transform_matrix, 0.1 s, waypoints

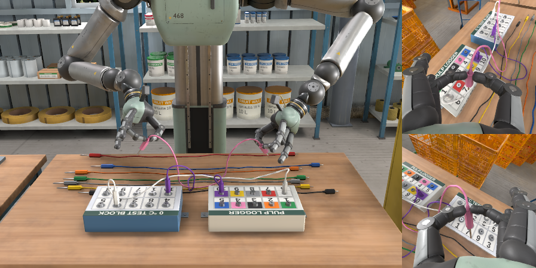R 517 -124 221, 79 32 -52, 51 -83 25, 6, tips 0 -14 129, 23 81 144, 0 10 131, -23 81 144. L 485 200 185, 49 -68 -55, -85 -50 -14, 8, tips 0 15 128, 23 -78 145, 0 -10 130, -23 -77 145. Base. Camera 1563 67 671, -92 -3 -38, -3 100 -2
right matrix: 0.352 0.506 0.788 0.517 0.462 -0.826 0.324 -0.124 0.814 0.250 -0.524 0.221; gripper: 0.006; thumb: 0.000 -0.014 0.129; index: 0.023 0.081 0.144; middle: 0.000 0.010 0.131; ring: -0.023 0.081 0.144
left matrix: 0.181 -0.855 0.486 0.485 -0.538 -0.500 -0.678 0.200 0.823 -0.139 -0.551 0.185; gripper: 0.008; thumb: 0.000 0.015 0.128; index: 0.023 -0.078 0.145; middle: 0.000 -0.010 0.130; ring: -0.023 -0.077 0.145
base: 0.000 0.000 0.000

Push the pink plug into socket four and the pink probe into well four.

right matrix: 0.316 0.404 0.858 0.551 0.333 -0.895 0.298 -0.106 0.888 0.192 -0.418 0.231; gripper: 0.000; thumb: 0.000 0.005 0.116; index: 0.023 0.080 0.144; middle: 0.000 -0.018 0.108; ring: -0.023 0.080 0.144
left matrix: 0.154 -0.830 0.536 0.524 -0.419 -0.546 -0.725 0.174 0.895 -0.113 -0.432 0.193; gripper: 0.000; thumb: 0.000 0.004 0.121; middle: 0.000 0.007 0.119
